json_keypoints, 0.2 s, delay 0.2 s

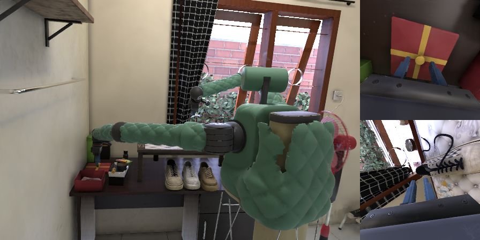R 697 -23 1182, 62 -34 -71, -62 34 -71, 20. L 1015 569 778, 0 0 -100, -93 36 0, 50. Base. Camera -768 944 1457, 85 -50 -19, -50 -87 6
{"right": {"points": [622.4, 18.3, 1267.2, 708.8, -29.9, 1196.5, 684.4, -16.2, 1168.5]}, "left": {"points": [1015.2, 568.4, 898.0, 982.4, 581.3, 778.1, 1047.4, 556.1, 777.8]}, "base": [0.0, 0.0, 0.000]}

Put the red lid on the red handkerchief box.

{"right": {"points": [622.5, 18.4, 1267.1, 709.0, -29.8, 1196.5, 684.6, -16.2, 1168.4]}, "left": {"points": [1014.8, 569.1, 878.3, 982.2, 581.9, 758.3, 1047.2, 556.8, 758.2]}}
